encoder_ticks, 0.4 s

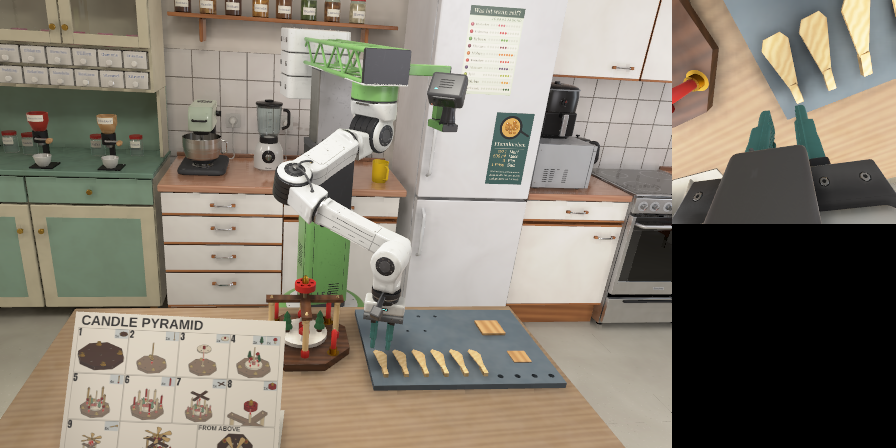R joints 60 78 -112 104 72 -73 -105, 818 -126 105, 0 0 -100, 44 90 0, 26. Torso joints 528. Base. Camera 1811 -602 834, -88 30 -36, 30 95 6
2733,2935,779,3236,2870,1217,857,26,528,0,0,2048

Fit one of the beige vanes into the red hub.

2685,2907,753,3172,2855,1253,707,26,528,0,0,2048
